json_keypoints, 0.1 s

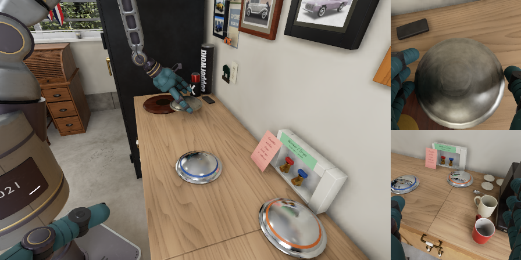R 703 -55 309, 40 84 -37, 91 -41 3, 202, tips 0 -119 232, 37 116 235, 0 116 235, -37 116 235. L 278 834 99, 47 47 -75, 61 -78 -10, 191, tips 0 114 232, 37 -82 237, 0 -106 234, -37 -103 233. Camera 831 -95 602, -39 73 -56, 88 47 1
{"right": {"points": [655.7, -155.6, 352.6, 602.4, -8.8, 304.9, 804.1, -100.4, 312.7], "thumb": [0.0, -119.0, 232.1], "index": [36.8, 116.3, 234.7], "middle": [0.0, 116.3, 234.7], "ring": [-36.8, 116.3, 234.7]}, "left": {"points": [221.2, 778.1, 189.4, 342.5, 751.5, 88.9, 212.8, 916.5, 110.1], "thumb": [0.0, 113.7, 231.5], "index": [36.8, -82.1, 236.5], "middle": [0.0, -105.6, 234.4], "ring": [-36.8, -103.0, 233.5]}}

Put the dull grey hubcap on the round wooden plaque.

{"right": {"points": [655.5, -156.0, 352.5, 602.3, -9.0, 304.9, 804.0, -100.8, 312.7]}, "left": {"points": [172.5, 783.6, 189.9, 290.2, 769.8, 89.9, 160.6, 915.6, 109.7], "thumb": [0.0, 86.9, 238.2], "index": [36.9, -82.4, 236.8], "middle": [0.0, -87.6, 237.9], "ring": [-36.9, -79.8, 236.7]}}
